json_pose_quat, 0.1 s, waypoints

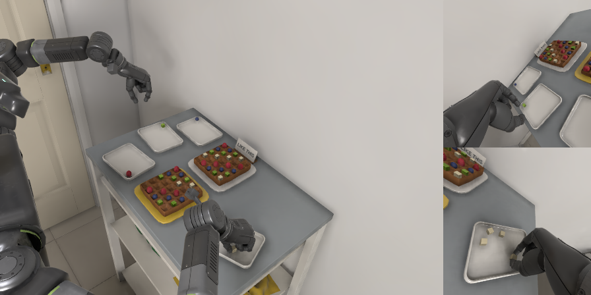R 510 -242 22, 0 0 -100, 100 -4 0, 1, tips 15 36 125, 15 60 126, 7 44 75, -10 40 66, -22 39 59. L 491 338 175, 0 0 -100, -99 17 0, 9, tips 15 -30 125, 15 -64 126, 7 -44 74, -10 -40 66, -21 -39 60. Base. Camera 145 -672 827, 44 63 -63, 85 -53 6
{"right": {"position": [0.510, -0.242, 0.022], "rotation": [0.000, 0.722, 0.692, 0.000], "gripper": 0.001, "thumb": [0.015, 0.036, 0.125], "index": [0.015, 0.060, 0.126], "middle": [0.007, 0.044, 0.075], "ring": [-0.010, 0.040, 0.066], "little": [-0.022, 0.039, 0.059]}, "left": {"position": [0.491, 0.338, 0.175], "rotation": [0.003, -0.643, 0.766, 0.000], "gripper": 0.009, "thumb": [0.015, -0.030, 0.125], "index": [0.015, -0.064, 0.126], "middle": [0.007, -0.044, 0.074], "ring": [-0.010, -0.040, 0.066], "little": [-0.021, -0.039, 0.060]}, "base": [0.000, 0.000, 0.000]}

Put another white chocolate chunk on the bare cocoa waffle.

{"right": {"position": [0.509, -0.243, 0.022], "rotation": [-0.002, 0.727, 0.687, -0.001], "gripper": 0.000, "thumb": [0.016, 0.042, 0.123], "index": [0.016, 0.054, 0.124], "middle": [0.007, 0.044, 0.072], "ring": [-0.010, 0.040, 0.063], "little": [-0.021, 0.039, 0.057]}, "left": {"rotation": [0.003, -0.641, 0.767, 0.000], "middle": [0.006, -0.044, 0.074], "little": [-0.022, -0.039, 0.059]}}
